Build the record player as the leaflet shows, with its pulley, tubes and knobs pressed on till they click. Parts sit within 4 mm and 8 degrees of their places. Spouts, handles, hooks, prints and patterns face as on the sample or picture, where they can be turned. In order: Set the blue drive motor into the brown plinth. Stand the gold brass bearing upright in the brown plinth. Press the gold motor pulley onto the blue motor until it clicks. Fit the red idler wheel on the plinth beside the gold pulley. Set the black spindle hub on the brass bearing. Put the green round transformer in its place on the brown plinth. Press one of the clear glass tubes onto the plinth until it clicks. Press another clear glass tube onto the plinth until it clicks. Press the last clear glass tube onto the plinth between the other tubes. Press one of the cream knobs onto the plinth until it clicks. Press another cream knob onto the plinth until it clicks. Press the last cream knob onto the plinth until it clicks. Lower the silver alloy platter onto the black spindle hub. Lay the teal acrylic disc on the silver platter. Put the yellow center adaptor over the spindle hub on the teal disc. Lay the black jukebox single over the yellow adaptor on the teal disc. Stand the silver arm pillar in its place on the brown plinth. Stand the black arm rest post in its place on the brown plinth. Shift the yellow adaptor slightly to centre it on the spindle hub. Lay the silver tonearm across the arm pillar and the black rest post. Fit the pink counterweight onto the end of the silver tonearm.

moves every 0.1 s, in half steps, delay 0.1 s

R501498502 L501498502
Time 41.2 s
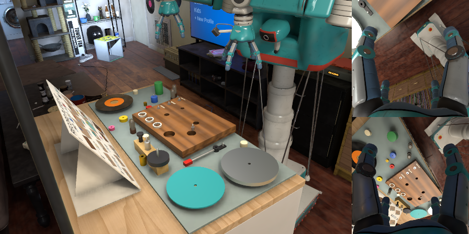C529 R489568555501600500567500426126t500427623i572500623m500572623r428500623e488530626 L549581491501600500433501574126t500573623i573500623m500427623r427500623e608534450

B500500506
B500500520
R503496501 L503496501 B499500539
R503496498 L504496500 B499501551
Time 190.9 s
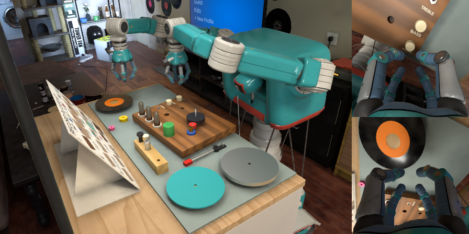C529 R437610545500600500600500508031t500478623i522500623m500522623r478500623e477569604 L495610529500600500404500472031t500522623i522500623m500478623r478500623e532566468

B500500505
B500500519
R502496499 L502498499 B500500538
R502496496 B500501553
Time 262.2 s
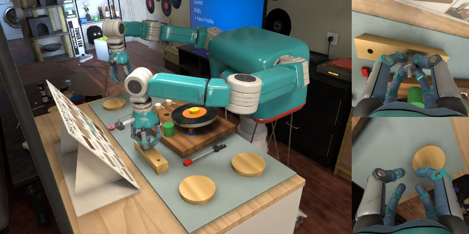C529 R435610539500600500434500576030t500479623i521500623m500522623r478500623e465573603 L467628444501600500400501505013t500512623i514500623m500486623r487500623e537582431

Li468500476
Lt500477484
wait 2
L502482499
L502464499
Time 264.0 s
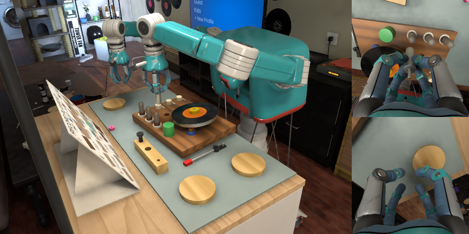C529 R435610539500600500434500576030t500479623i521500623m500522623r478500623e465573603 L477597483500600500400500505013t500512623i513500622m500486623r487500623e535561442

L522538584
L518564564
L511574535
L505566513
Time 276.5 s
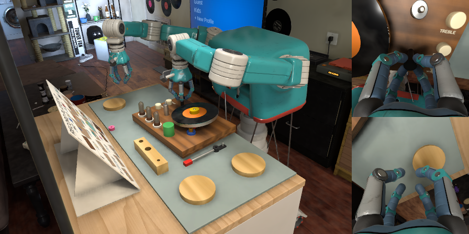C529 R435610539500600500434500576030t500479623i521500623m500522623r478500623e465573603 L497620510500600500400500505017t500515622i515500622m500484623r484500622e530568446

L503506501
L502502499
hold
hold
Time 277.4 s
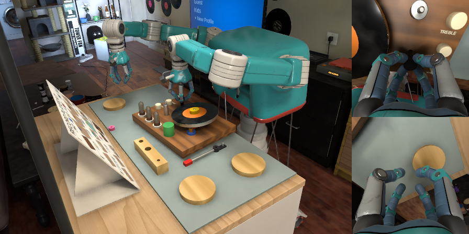C529 R435610539500600500434500576030t500479623i521500623m500522623r478500623e465573603 L497621510500600500400500505017t500515622i515500622m500484623r484500622e530568446

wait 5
Lt500488494i482501490m499519490r519501490
Lt500495498i492500497m500508497r508500497
Lt500501500i501500500m500499500r499500500
Lt500502500i502500500m500498500r498500500
Lt500503500i503500500m500497500r497500500
hold
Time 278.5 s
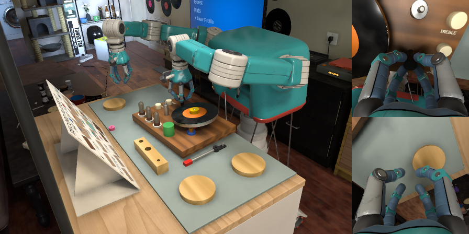C529 R435610539500600500434500576030t500479623i521500623m500522623r478500623e465573603 L497621510500600500400500505022t500517623i517500623m500482623r482500623e530568446

Lt500502500i502500500m500498500
Li502500500m500498500r498500500
Lt500502500i502500500
Li502500500
L503496501m500499500r499500500
L503488501
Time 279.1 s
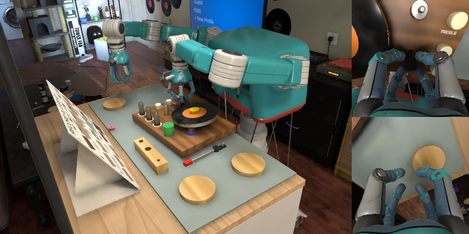C529 R435610539500600500434500575030t500479623i521500623m500522623r478500623e465573603 L497621510500600500400500505029t500521623i521500623m500479623r479500623e530568446

L502478496501498502500t500501500
L506466483501490502500
L513454463500480500500t500503500i503500500m500497500r497500500
L519458448500472500500t500506500i506500500m500494500r494500500
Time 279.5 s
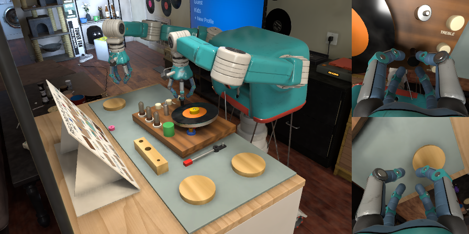C529 R435610539500600500434500575030t500479623i521500623m500522623r478500623e465573603 L498615506500600500400500497031t500522623i522500623m500478623r478500623e533565443

L522470442500468500500
L525480438500468500500
L524482436500466500500
L523484439499466498500r499500500
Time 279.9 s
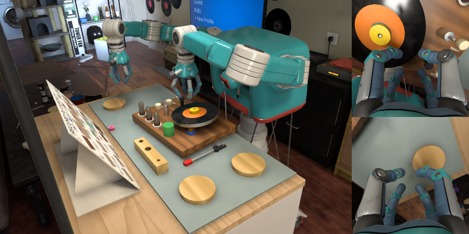C529 R435610539500600500434500575030t500479623i521500623m500522623r478500623e465573603 L503610493500600500404500473041t500527623i527500623m500473623r473500623e543563432

L520488443499468498500
L518500451500474500500
L515510462500480500500
L509516479500488500500
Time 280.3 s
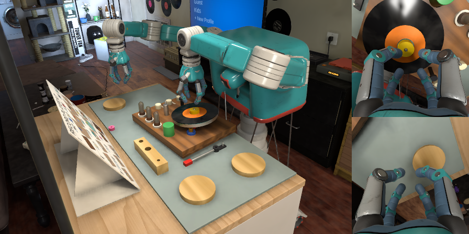C529 R435610539500600500434500576030t500479623i521500623m500522623r478500623e465573603 L507610482500600500411500454041t500527623i527500623m500473623r473500623e552563425

L502518492
L502512499
hold
hold
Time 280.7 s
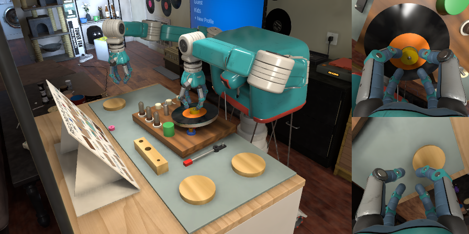C529 R435610539500600500434500576030t500479623i521500623m500522623r478500623e465573603 L507613481500600500412500452041t500527623i527500623m500473623r473500623e552564424

hold
L501504502497500495500
L501510502493500492500
L501516502492500491500
L501518502494500490500
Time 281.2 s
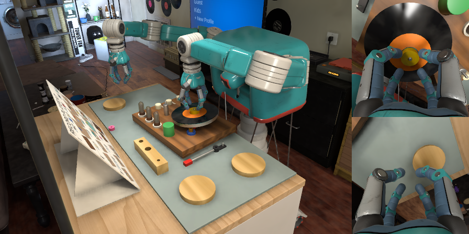C529 R435610539500600500434500576030t500479623i521500623m500522623r478500623e465573603 L507615481504600497412502452041t500527623i527500623m500473623r473500623e550565426

L501514502
L503510501499500498500
L503504501
hold
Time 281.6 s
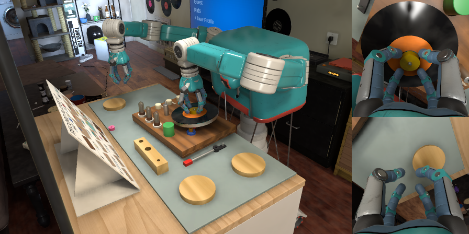C529 R435610539500600500434500575030t500479623i521500623m500522623r478500623e465573603 L507618481508600495412505452041t500527623i527500623m500473623r473500623e548566426

hold
Lt500496500i495500500m500505500r505500500
hold
Lt500496500i495500500m500505500r505500500
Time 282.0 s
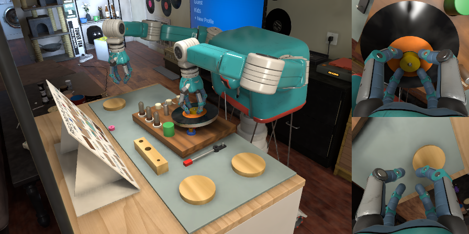C529 R435610539500600500434500576030t500479623i521500623m500522623r478500623e465573603 L507618481508600495412505452036t500525623i524500623m500476623r476500623e548566427

Lt500496500i495500500m500505500r505500500
Lt500496500i495500500m500505500r505500500
Lt500499500i499500500m500501500r501500500
Lt500496498i492500496m500508496r508500496
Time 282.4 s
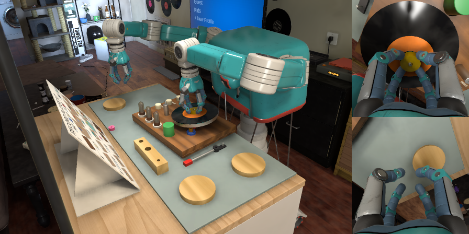C529 R435610539500600500434500576030t500479623i521500623m500522623r478500623e465573603 L507618481508600495412505452030t500522623i522500624m500478624r478500624e548566427

Lt500490495i484500492m500516492r515500492
Lt500487494i480500490m500520490r520500490
hold
L503498501
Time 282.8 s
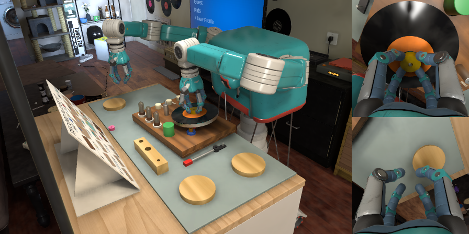C529 R435610539500600500434500576030t500479623i521500623m500522623r478500623e465573603 L507618481508600495412505452028t500521622i521500623m500480623r480500622e548566427

L503498498502500503500m500518491r518500491
L505498497504500507500
L508496498504500507500
L508496498505500509500
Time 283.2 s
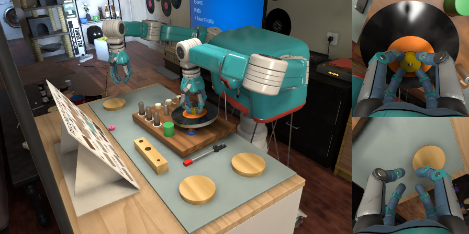C529 R435610539500600500434500575030t500479623i521500623m500522623r478500623e465573603 L508618480505600497412503452028t500521622i521500623m500480622r480500622e549566425

L508498498505500509500
L509498495504500507500
L507496496504500507500
hold
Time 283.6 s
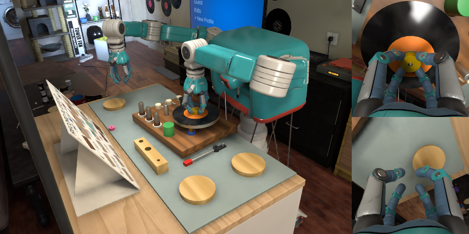C529 R435610539500600500434500576030t500479623i521500623m500522623r478500623e465573603 L509618480499600500412499452028t500521622i520500623m500480622r480500622e553567422

L503498501501500502500
hold
hold
hold
L501496502499500498500
